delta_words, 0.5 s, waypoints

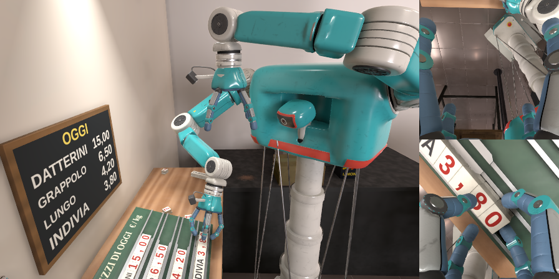R -38 526 643, -25 89 -39, -5 39 92, 40, tips 0 -27 123, 27 0 123, 0 27 123, -27 0 123. L 44 142 582, 0 100 0, -68 0 73, 126, tips 0 73 123, 73 0 123, 0 -73 123, -73 0 123. Base. Camera 573, -1 31 95, 100 4 0

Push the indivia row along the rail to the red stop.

R left 5 near 70 tipaway 0 open 1t500501500i500500500m500500501r500500500 L away 1
